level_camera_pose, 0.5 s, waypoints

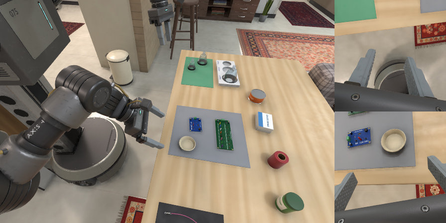R -21 440 300, 68 73 5, 0 7 -100, 110. L -5 307 664, 17 97 -19, -50 -8 -86, 46. Camera 536, 0 76 65, 100 -1 0
R495610325568573505500507400110 L499577416517597481450492414046

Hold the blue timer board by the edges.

R513616345564577497495501400110 L504578411527592470427498431023
